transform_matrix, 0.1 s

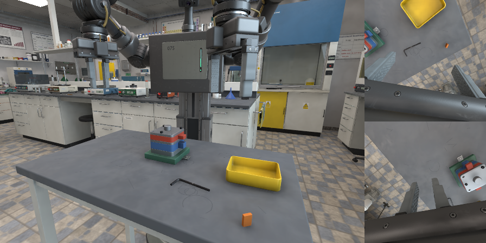R 516 -157 251, 0 0 -100, -87 50 0, 27. L 587 218 246, 0 0 -100, 83 56 0, 110. Camera 987 234 267, -94 -27 -23, -27 96 0
right matrix: -0.497 -0.868 0.001 0.516 -0.868 0.497 -0.004 -0.157 0.003 -0.003 -1.000 0.251; gripper: 0.027
left matrix: -0.562 0.827 -0.002 0.587 0.827 0.562 0.002 0.218 0.003 -0.001 -1.000 0.246; gripper: 0.110

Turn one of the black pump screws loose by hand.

right matrix: -0.014 -1.000 0.002 0.504 -1.000 0.014 -0.004 -0.116 0.003 -0.002 -1.000 0.235; gripper: 0.020
left matrix: -0.117 0.993 -0.001 0.587 0.993 0.117 0.002 0.215 0.003 -0.001 -1.000 0.228
